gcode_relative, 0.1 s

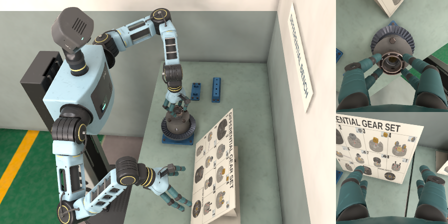R 469 -340 260, 69 19 -70, 26 -96 0, 112, tips 18 -66 131, 19 65 131, -19 65 132, -19 -66 131. L 394 93 166, 0 1 -100, -70 -71 -1, 41, tips 19 29 130, 19 -29 130, -19 -29 130, -19 29 130. Base. Camera 576 -836 1223, -16 64 -75, 99 14 -8

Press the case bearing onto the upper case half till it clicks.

T1 G91 G1 X0.0 Y0.0 Z0.0 A0.0 B0.0 C0.0 S111.2
T2 G91 G1 X-0.7 Y-0.2 Z0.3 A-0.2 B0.2 C0.0 S26.5
